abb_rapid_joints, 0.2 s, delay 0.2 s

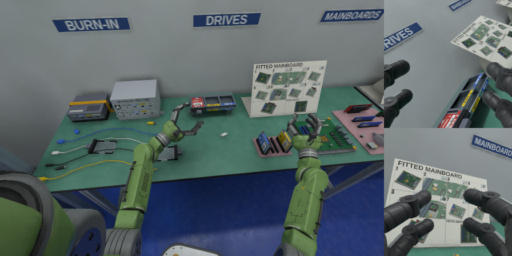R joints 23 -22 61 50 125 -30 -32, 676 -344 1070, 98 0 19, -4 -97 25, 34, tips 18 -25 146, 18 25 147, -18 25 147, -18 -25 147. L joints 10 -33 65 58 119 -54 -40, 609 112 1070, 80 -57 18, -31 -65 -69, 82, tips 18 49 146, 18 -49 147, -18 -49 147, -18 49 147. Torso joints 741. Base. Camera 108 15 1584, 63 13 -76, 20 -98 0
T_ROB_R: MoveAbsJ [22.9,-21.6,61.3,49.7,124.6,-29.8,-32.1], vmax, fine, tool0;
T_ROB_R: g_MoveTo 33.7;
T_ROB_R: Set_thumb [18.4,-24.9,146.4];
T_ROB_R: Set_index [18.4,24.9,146.7];
T_ROB_R: Set_middle [-18.4,24.9,146.7];
T_ROB_R: Set_ring [-18.4,-24.8,146.7];
T_ROB_L: MoveAbsJ [10.1,-33.0,64.7,58.3,118.7,-54.5,-40.1], vmax, fine, tool0;
T_ROB_L: g_MoveTo 81.9;
T_ROB_L: Set_thumb [18.4,48.6,146.5];
T_ROB_L: Set_index [18.4,-49.3,146.8];
T_ROB_L: Set_middle [-18.4,-49.3,146.9];
T_ROB_L: Set_ring [-18.4,49.2,146.9];
Set_torso [740.7];
Set_base [0.0,0.0,0.0];

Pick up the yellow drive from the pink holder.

T_ROB_R: MoveAbsJ [31.8,-24.1,72.5,37.8,106.5,-49.8,-3.5], vmax, fine, tool0;
T_ROB_R: g_MoveTo 33.6;
T_ROB_R: Set_thumb [18.4,-25.0,146.4];
T_ROB_R: Set_index [18.4,25.5,146.5];
T_ROB_R: Set_middle [-18.4,25.5,146.5];
T_ROB_R: Set_ring [-18.4,-25.4,146.5];
T_ROB_L: MoveAbsJ [15.9,-25.8,66.3,52.1,114.4,-78.9,-25.3], vmax, fine, tool0;
T_ROB_L: g_MoveTo 82.2;
T_ROB_L: Set_thumb [18.4,48.7,146.5];
T_ROB_L: Set_index [18.4,-49.3,146.1];
T_ROB_L: Set_middle [-18.4,-49.3,146.1];
T_ROB_L: Set_ring [-18.4,49.2,146.1];
